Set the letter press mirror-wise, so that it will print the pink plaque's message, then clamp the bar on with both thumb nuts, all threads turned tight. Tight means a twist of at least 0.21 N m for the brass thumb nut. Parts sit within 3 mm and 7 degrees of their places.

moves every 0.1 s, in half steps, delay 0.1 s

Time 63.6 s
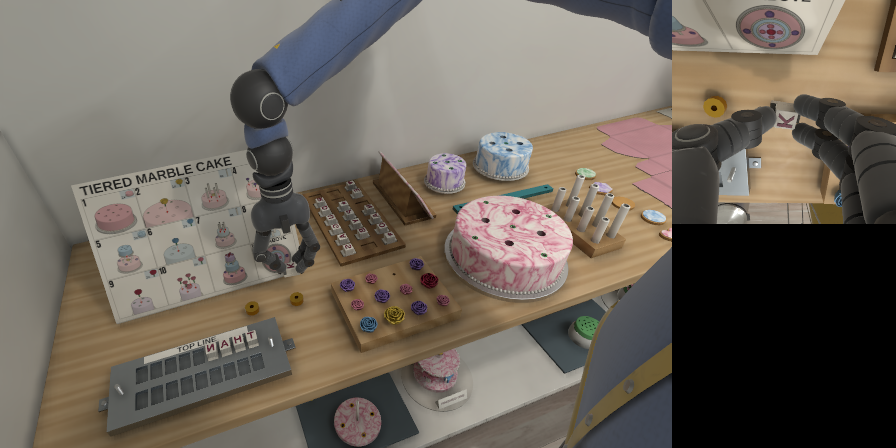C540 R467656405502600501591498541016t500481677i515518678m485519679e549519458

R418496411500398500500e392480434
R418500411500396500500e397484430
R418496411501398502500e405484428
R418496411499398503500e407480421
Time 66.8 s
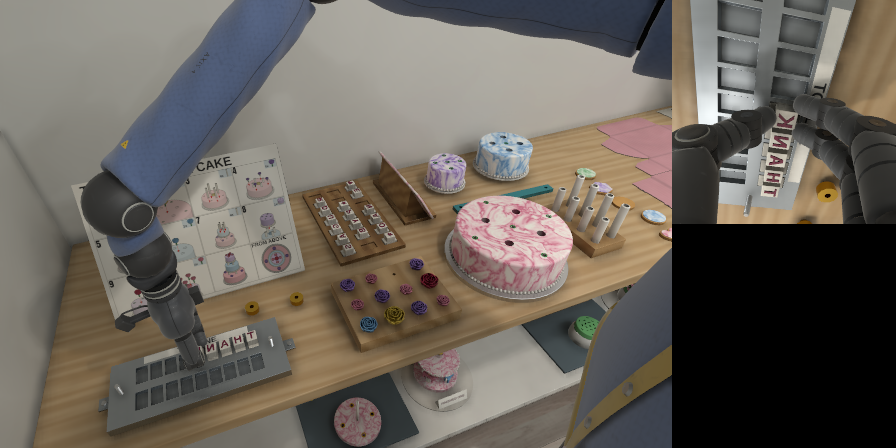C540 R427669363502600504455498589015t500481677i515518678m485519679e496519415

Rt500503499i500498499m500497499
Rt500499500i500499500m500499500
Rt500498500i500502500m500502500
Rt500498500i500503500m500503500
Rt500497500i500505500m500504500
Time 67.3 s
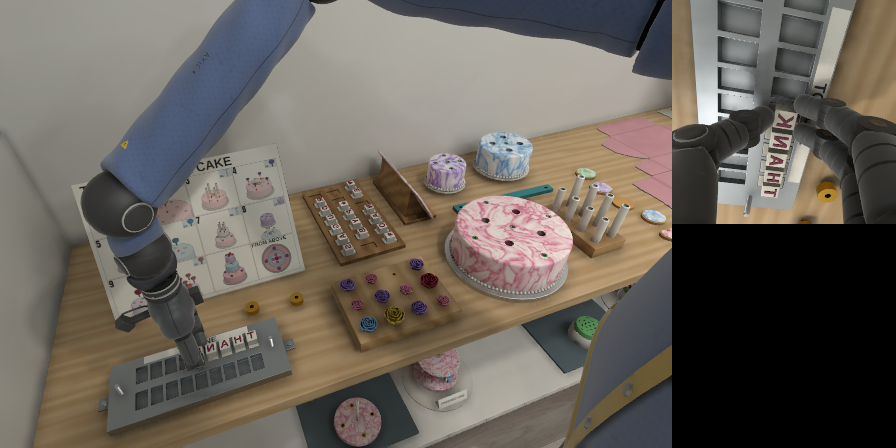C540 R428669363502600504455498589019t500479677i515519678m485521679e496519415

Rt500496500i500505500m500504500
Ri500503500m500502500
hold
hold
hold
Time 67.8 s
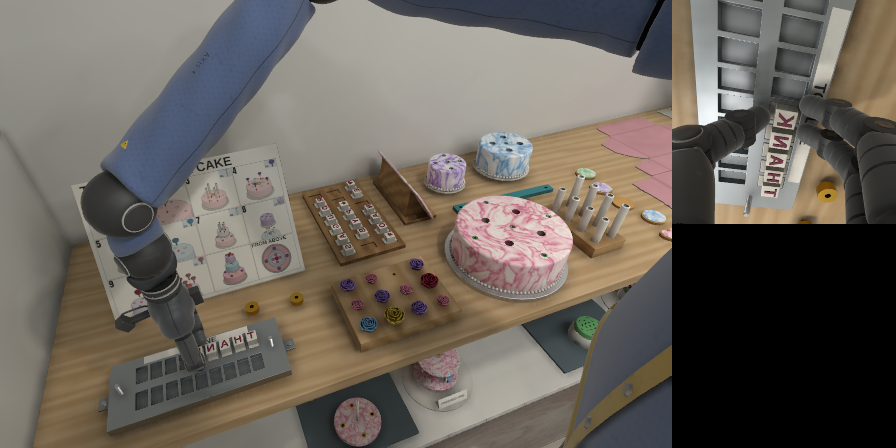C540 R428669363502600504455498589027t500475677i515524678m485524679e496519415

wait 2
R501490497
R504474499
R513460508500506500500
R529450524500516500500
R550454543500540500500
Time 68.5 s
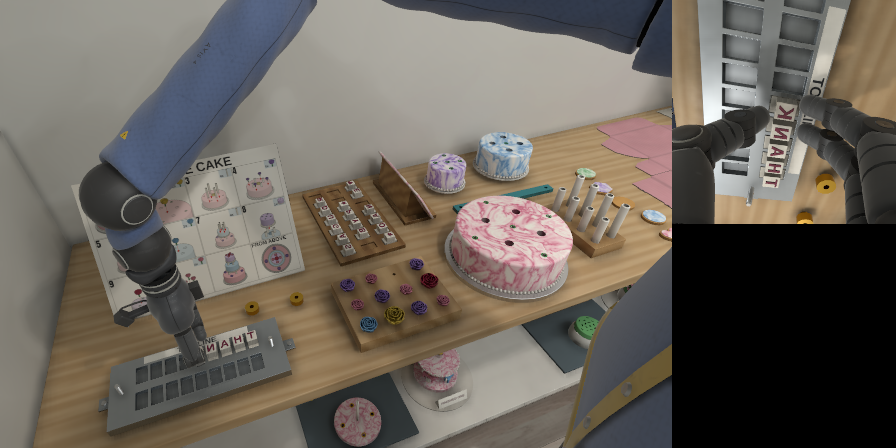C540 R429664364502600504457498590027t500475677i515524678m485524679e497515416

R568470562500572500500
R581486575500594500500e583518589
R586496577500600500500e592522588
R587498575500600500500
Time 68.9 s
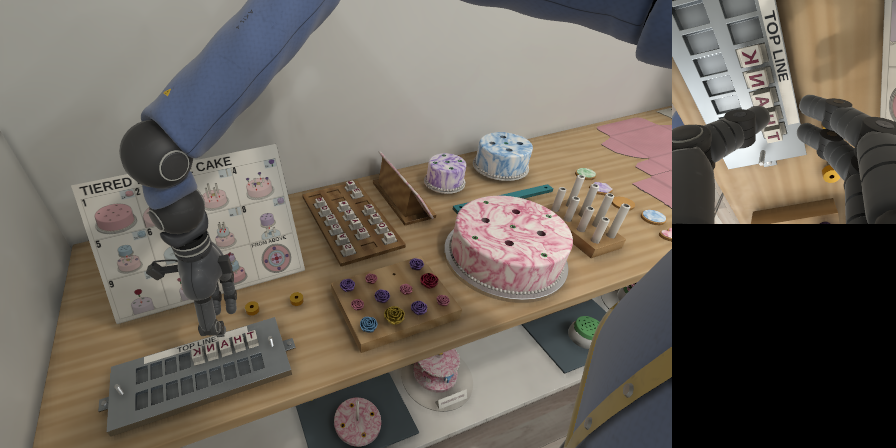C540 R442658376503600502502498600027t500475677i515524678m485524679e512514432

R588498577500602500500
R586496577500604500500
R588498577500604500500
R588498577500602500500e615522562
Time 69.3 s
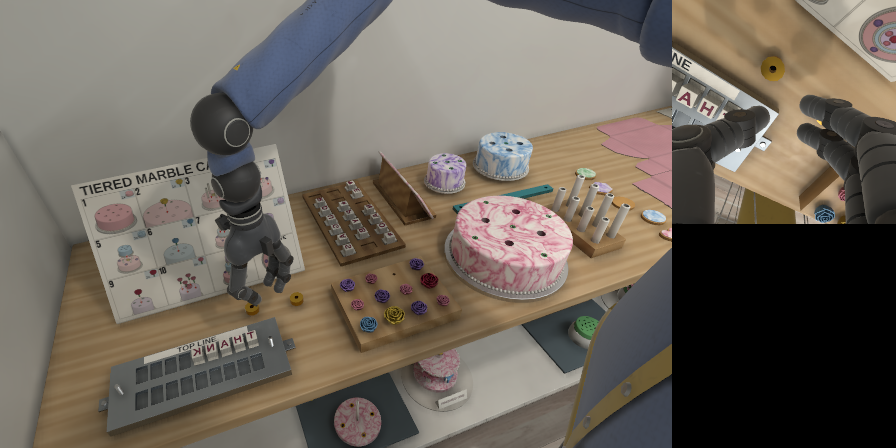C540 R460658393502600499569499572027t500475677i515524678m485524679e535520450

R588498577500602500500e619520556
R584496578500602500500
R579498582502602499500e619518543
R571498588501602497500
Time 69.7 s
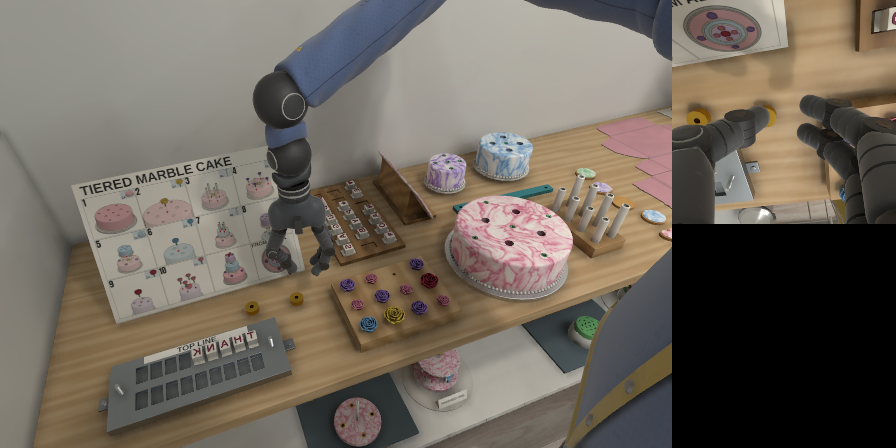C540 R479658411501600498600500504027t500475677i515524678m485524679e561524463

R559498597502602499500
R544498603502602499500e591514521
R532498612502602499500e574508514
R522496613502602499500e562510509
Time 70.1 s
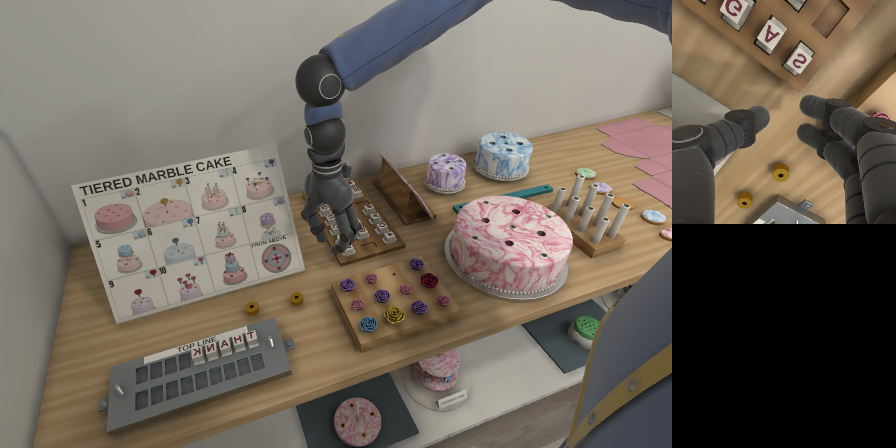C540 R492658432499600498576499435027t500475677i515524678m485524679e584527469

R520496613502602499500e553514508
R519496611502602499500e544512505
R521496615502604499500
R520496613502602499500
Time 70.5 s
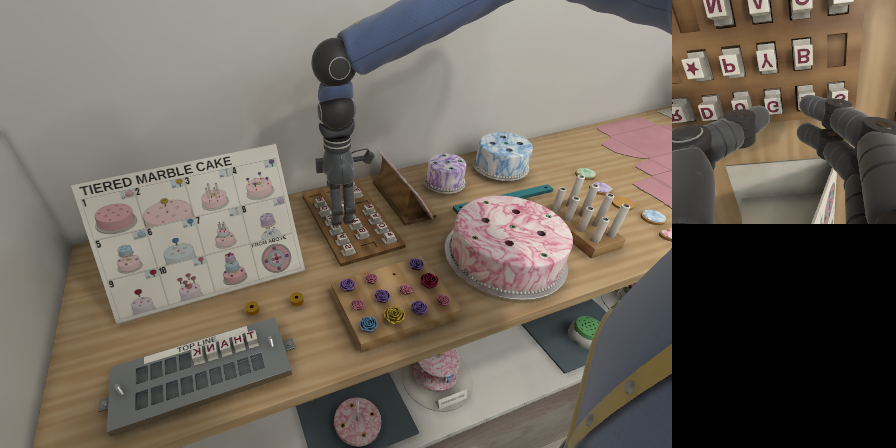C540 R497658456499600499510499401027t500475677i515524678m485524679e596529471

R522498613501600497500
R519496611501602497500e511514501
R519496611504602499500e504512499
R518498606504586499500e497516499
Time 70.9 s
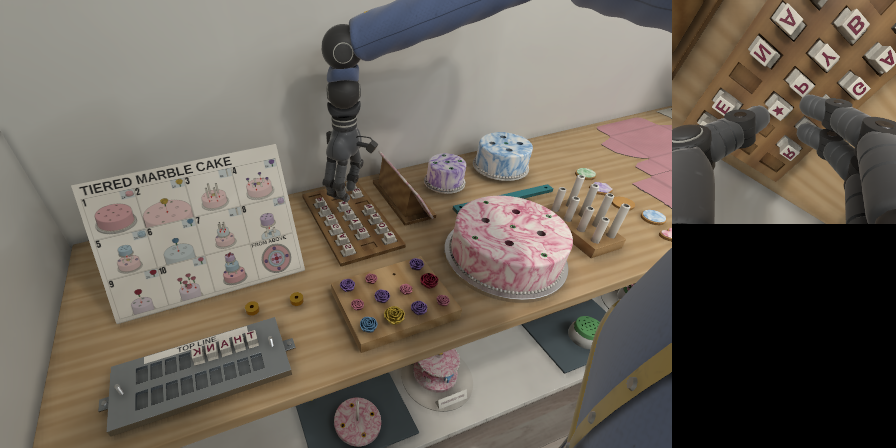C540 R501658481500600499439499421027t500475677i515524678m485524679e601531471

R516506596502564499500e491514499
R515522571502538499500e483524499
R509524546e483524499
R505520522e485514499
